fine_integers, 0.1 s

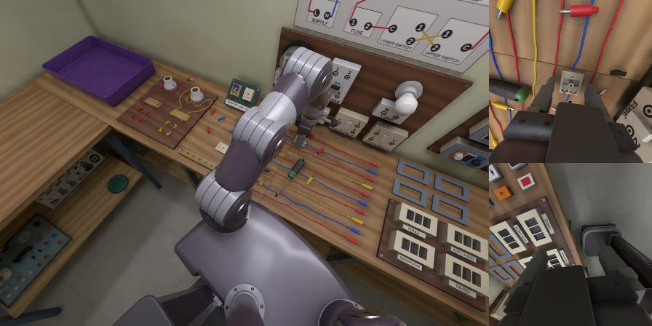R 348 -428 172, 1 0 -100, -99 -13 -1, 94. L 521 238 17, -1 0 -100, 96 29 -1, 60. Base. Camera -11 46 728, 34 34 -88, 71 -70 0
34775,-42810,17199,-23564,20706,-154,9400,52085,23782,1718,-18616,-25217,168,6000,0,0,0

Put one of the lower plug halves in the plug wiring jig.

34768,-42814,17198,-23564,20706,-150,9400,52153,23774,761,-18628,-25220,90,6000,0,0,0
